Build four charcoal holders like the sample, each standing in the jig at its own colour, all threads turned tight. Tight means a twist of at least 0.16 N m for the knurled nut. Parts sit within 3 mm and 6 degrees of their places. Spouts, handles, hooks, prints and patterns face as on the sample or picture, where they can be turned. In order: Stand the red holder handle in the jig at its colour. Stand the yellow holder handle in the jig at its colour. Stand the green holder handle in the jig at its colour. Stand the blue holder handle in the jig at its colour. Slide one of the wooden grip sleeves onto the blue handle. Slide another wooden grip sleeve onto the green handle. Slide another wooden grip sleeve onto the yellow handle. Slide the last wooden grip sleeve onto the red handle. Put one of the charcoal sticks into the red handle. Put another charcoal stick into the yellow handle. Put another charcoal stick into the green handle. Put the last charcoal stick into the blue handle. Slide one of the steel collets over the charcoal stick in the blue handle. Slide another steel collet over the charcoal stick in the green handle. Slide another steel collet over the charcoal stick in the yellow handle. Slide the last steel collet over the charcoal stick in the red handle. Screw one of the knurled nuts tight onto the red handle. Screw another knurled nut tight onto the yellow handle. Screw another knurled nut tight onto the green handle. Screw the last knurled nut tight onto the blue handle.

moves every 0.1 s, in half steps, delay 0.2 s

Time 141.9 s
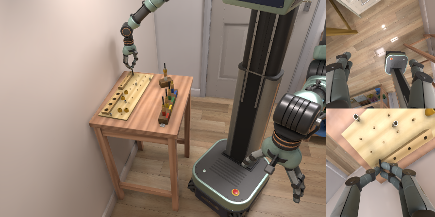C541 R435695579496600497424495435000t500491646i512509647m488506646e497584576 L563650341500600500427500568126t500575645i512426647m488426647e614609400

R541484457504472490500
R557496438506460489500
R569496427507450490500
R577494424507448490500
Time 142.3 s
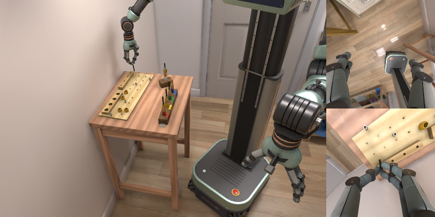C541 R439687574500600499432499427000t500491646i512509647m488506646e495572583 L563650341500600500427500568126t500575645i512426647m488426647e614609400

R577490427504450493500
R577484430501452496500
R577480430500454497500
R577476430497456497500
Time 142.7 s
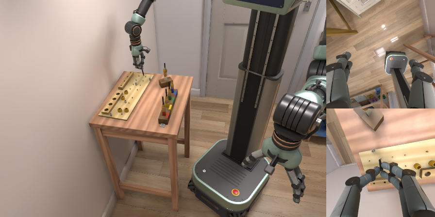C541 R455686558506600505464507407000t500491646i512509647m488506646e496568585 L563650341500600500427500568126t500575645i512426647m488426647e614609400

R578472431496458499500
R580468433494460500500
R577464436493464501500
R573462440491466503500
